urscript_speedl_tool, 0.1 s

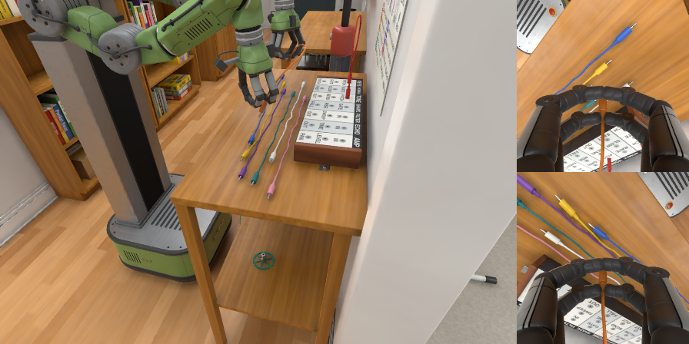R -10 324 695, 10 99 4, -46 1 89, 0, tips 18 -5 131, 18 4 132, -18 9 130, -18 -9 131. L 84 325 1037, 6 99 -8, 86 -1 52, 0, tips 18 5 131, 18 -4 132, -18 -9 130, -18 9 130. Base. Camera 1183, -3 61 79, 100 4 0

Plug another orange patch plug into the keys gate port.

speedl(in_tool([-0.089, 0.007, 0.001, 0.07, -0.47, 0.40]), a=5) # right
rq_move(255) # right
set_thumb([0.000, 0.000, 0.000]) # right
set_index([0.000, 0.000, 0.000]) # right
set_middle([0.000, 0.000, 0.000]) # right
set_ring([0.000, 0.000, 0.000]) # right
speedl(in_tool([-0.049, 0.017, 0.000, -0.11, -0.29, -0.47]), a=5) # left
rq_move(255) # left
set_thumb([0.000, 0.000, 0.000]) # left
set_index([0.000, 0.000, 0.000]) # left
set_middle([0.000, 0.000, 0.000]) # left
set_ring([0.000, 0.000, 0.000]) # left
set_base([0.000, 0.000, 0.00])
